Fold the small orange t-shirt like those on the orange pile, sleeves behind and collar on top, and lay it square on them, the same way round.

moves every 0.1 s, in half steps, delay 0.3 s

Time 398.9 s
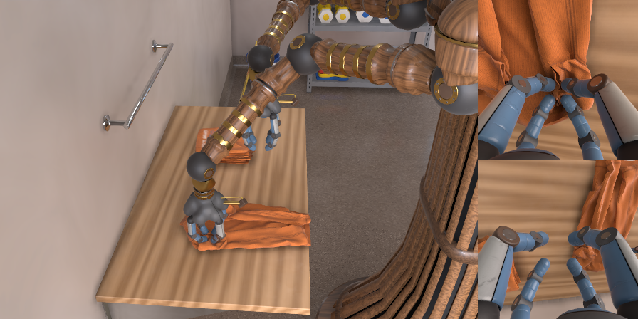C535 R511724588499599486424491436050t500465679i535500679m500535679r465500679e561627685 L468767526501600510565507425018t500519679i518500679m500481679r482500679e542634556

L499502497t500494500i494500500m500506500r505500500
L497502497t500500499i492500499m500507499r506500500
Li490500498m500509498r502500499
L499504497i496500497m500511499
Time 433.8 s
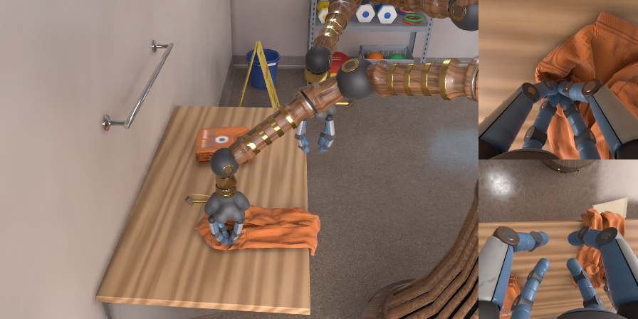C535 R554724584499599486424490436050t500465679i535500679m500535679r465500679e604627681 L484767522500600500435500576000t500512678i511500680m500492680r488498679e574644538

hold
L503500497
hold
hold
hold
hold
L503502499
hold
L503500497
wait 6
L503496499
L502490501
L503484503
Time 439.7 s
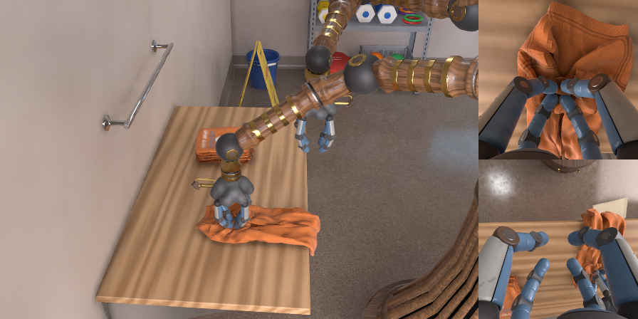C535 R554724584499599486424490436050t500465679i535500679m500535679r465500679e604627681 L488764537500600500434500576034t500528679i525500678m500474680r474500678e579643544

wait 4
L503496497i501500501r499500501
L503492497e494496494
L503490499e494494494
L501488498
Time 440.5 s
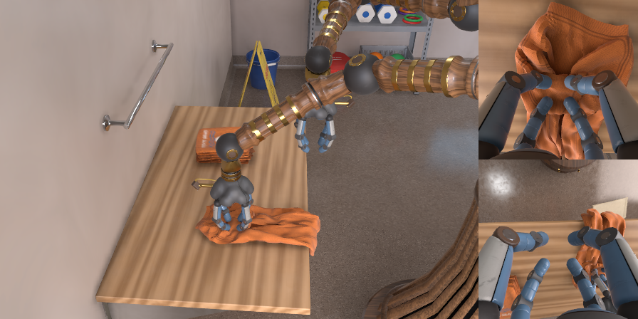C535 R554724584499599486424490436050t500465679i535500679m500535679r465500679e604627681 L488764537500600500434500576036t500528679i528500679m500472679r472500679e579643544

L503490499i499500500
Lr501500500
hold
L501498496
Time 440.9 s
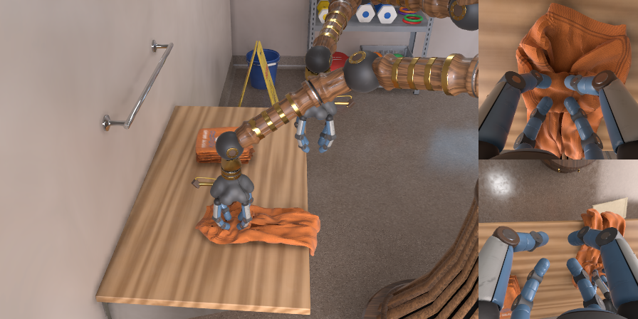C535 R554724584499599486424490436050t500465679i535500679m500535679r465500679e604627681 L488762537500600500434500576036t500528679i528500680m500472679r472500679e579641544

hold
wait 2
L503492499
L503484499
L501474496
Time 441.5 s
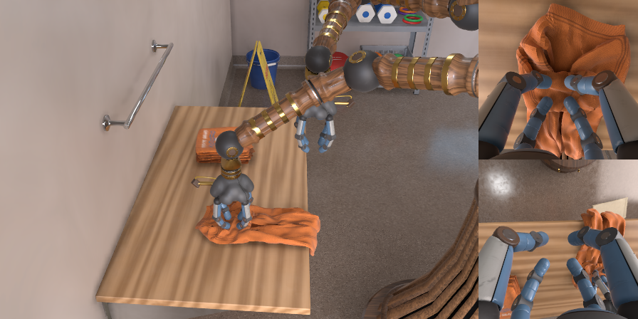C535 R554724584499599486424490436050t500465679i535500679m500535679r465500679e604627681 L488762537500600500434500576036t500528679i528500679m500472679r473500679e579641544

L499470496
L499466496
L499466496
L497472495e493484496
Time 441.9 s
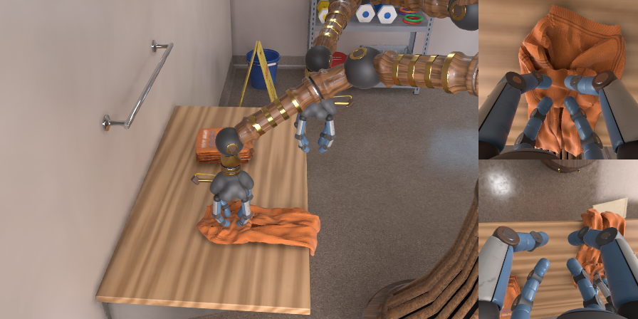C535 R554724584499599486424490436050t500465679i535500679m500535679r465500679e604627681 L487758537500600500434500576036t500528679i528500679m500472679r473500679e580638546

L496480492
L493484489502500501500
L489486488504500499500
L486488485504500499500
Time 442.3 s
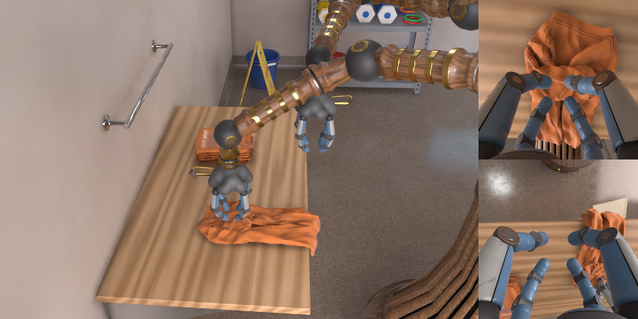C535 R554724584499599486424490436050t500465679i535500679m500535679r465500679e604627681 L486752536500600500435500576036t500528679i528500679m500472679r473500679e580634546

L483490482504500499500
L479490481504500499500
L474490477504500499500
L470494474506500502500
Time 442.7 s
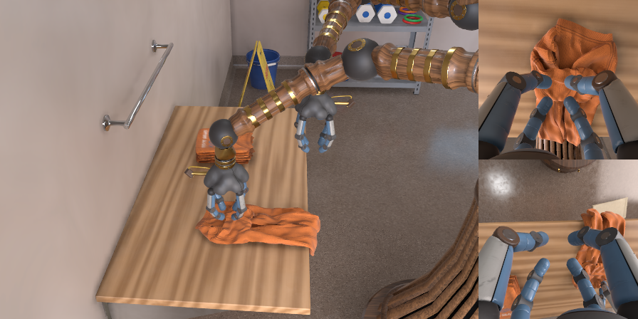C535 R554724584499599486424490436050t500465679i535500679m500535679r465500679e604627681 L483750533501600503434498576036t500528679i527500679m500472679r473500679e576633544

L469494473506500502500
L470494476
L472496476504500499500e468506456
L479498481e472506462
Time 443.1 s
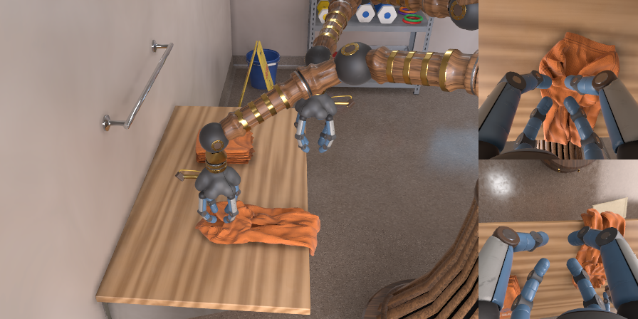C535 R554724584499599486424490436050t500465679i535500679m500535679r465500679e604627681 L475748528501600507435495575036t500528679i528500679m500472679r473500679e570634537

L486496485e478506470
hold
L501498496
hold
